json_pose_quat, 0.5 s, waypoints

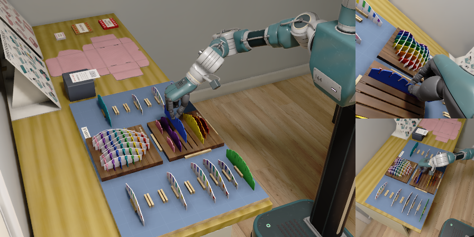R 544 -185 122, 9 -4 -99, 99 -5 10, 0, tips 15 41 124, 16 54 126, 6 45 63, -10 43 55, -22 41 51. Camera 956 889 947, -29 -75 -59, -93 37 -1
{"arm": {"position": [0.544, -0.185, 0.122], "rotation": [0.046, 0.725, 0.687, 0.021], "gripper": 0.000, "thumb": [0.015, 0.041, 0.124], "index": [0.016, 0.054, 0.126], "middle": [0.006, 0.045, 0.063], "ring": [-0.010, 0.043, 0.055], "little": [-0.022, 0.041, 0.051]}}

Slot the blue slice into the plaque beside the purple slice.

{"arm": {"position": [0.539, -0.196, 0.091], "rotation": [0.046, 0.725, 0.687, 0.020], "thumb": [0.016, 0.050, 0.121], "index": [0.018, 0.045, 0.122], "ring": [-0.010, 0.043, 0.056]}}
